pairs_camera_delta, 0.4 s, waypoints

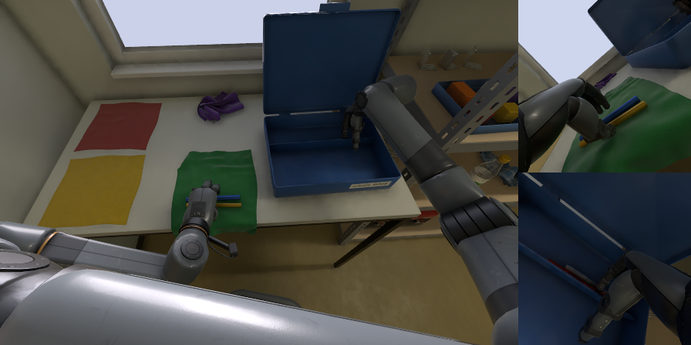R 301 -127 753, -4 74 67, -12 -67 73, 52, tips 22 -26 116, 24 50 124, 6 36 73, -12 33 68. L -128 80 633, -1 7 100, 1 100 -7, 32, tips 17 -22 123, 26 -70 124, 6 -70 125, -13 -40 66. Base. Head 10 56. Camera 1398, 0 -56 -83

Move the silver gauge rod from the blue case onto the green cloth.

R: position x=+0 y=+0 z=+0 grip=+1 thumb thumb_x=+0 thumb_y=+0 thumb_z=+0 index index_x=+0 index_y=+0 index_z=+0 middle middle_x=+0 middle_y=+0 middle_z=+0 ring ring_x=+0 ring_y=-1 ring_z=+0 | L: position x=-1 y=-4 z=+3 rotation rx=+0.2 ry=+0.0 rz=+0.0 grip=-2 thumb thumb_x=-1 thumb_y=-2 thumb_z=+0 index index_x=+0 index_y=+0 index_z=+0 middle middle_x=+0 middle_y=+1 middle_z=+0 ring ring_x=+0 ring_y=+0 ring_z=+0
